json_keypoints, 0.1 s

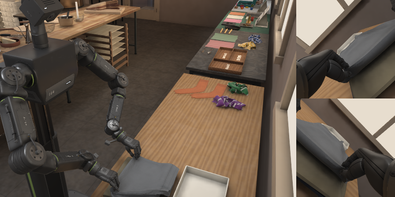R 460 -109 888, 36 3 -93, 93 8 36, 1, tips 14 27 104, 19 42 105, 4 41 107, -11 39 102, -23 72 92. L 459 102 888, 36 -3 -93, -93 8 -36, 3, tips 13 -27 104, 18 -44 106, 7 -42 105, -11 -40 103, -23 -40 92. Base. Camera 920 -833 1836, -34 80 -49, 92 40 1
{"right": {"points": [416.1, -112.9, 1000.0, 449.8, -109.9, 884.3, 469.6, -108.1, 892.1], "thumb": [13.8, 27.4, 104.4], "index": [18.9, 41.5, 105.4], "middle": [3.7, 41.4, 107.0], "ring": [-10.8, 38.8, 102.2], "little": [-22.9, 71.9, 92.1]}, "left": {"points": [414.9, 106.2, 999.7, 448.0, 103.1, 883.8, 469.1, 101.3, 892.1], "thumb": [12.8, -27.4, 104.4], "index": [17.6, -43.6, 105.9], "middle": [6.9, -41.9, 105.2], "ring": [-11.3, -39.6, 103.0], "little": [-23.3, -40.0, 92.2]}, "base": [0.0, 0.0, 0.000]}

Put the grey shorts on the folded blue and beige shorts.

{"right": {"points": [401.6, -113.8, 988.0, 437.2, -110.4, 873.0, 455.6, -108.8, 880.5], "thumb": [17.1, 60.0, 88.3], "index": [14.4, 21.7, 95.0], "middle": [4.7, 29.1, 100.3], "ring": [-10.5, 38.9, 102.2]}, "left": {"points": [401.7, 106.6, 987.8, 437.1, 103.2, 872.7, 455.6, 101.6, 880.2], "thumb": [16.8, -60.4, 87.5], "index": [15.8, -23.9, 96.0], "middle": [4.2, -33.2, 100.0], "ring": [-10.8, -38.9, 102.2], "little": [-23.2, -39.9, 92.2]}, "base": [0.0, 0.1, 0.000]}
